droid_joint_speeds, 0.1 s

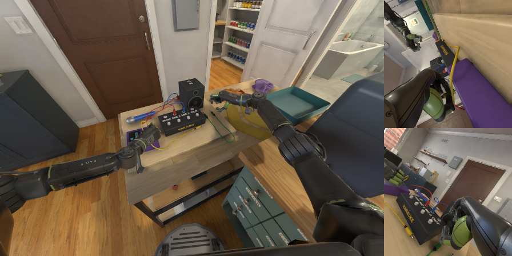R joints 62 28 -43 41 124 -61 -78, 676 -172 150, 26 58 -77, 41 65 64, 16, tips 17 25 106, 17 69 108, 6 43 74, -10 40 66, -21 39 60. L joints 59 50 -89 110 -22 -45 15, 577 173 96, 90 34 -28, -35 94 3, 1, tips 18 -33 107, 20 -54 109, 6 -44 72, -10 -41 64, -21 -40 58. Torso joints 406. Base. Camera 104 -7 577, 70 -6 -72, -8 -100 0

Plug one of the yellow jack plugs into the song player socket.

[0.00, -0.01, 0.00, -0.02, 0.00, -0.01, -0.01, 0.83, 0.000, 0.000, 0.000, 0.000, 0.000, 0.000, 0.000, 0.000, 0.000, 0.000, 0.000, 0.000, 0.000, 0.000, 0.000, -0.02, 0.00, 0.00, -0.02, -0.03, 0.02, 0.02, 1.00, 0.000, 0.000, 0.000, 0.003, 0.012, -0.007, 0.000, 0.000, -0.013, 0.000, -0.001, -0.021, 0.000, 0.000, 0.000, 0.000, 0.000, 0.000, 0.00]
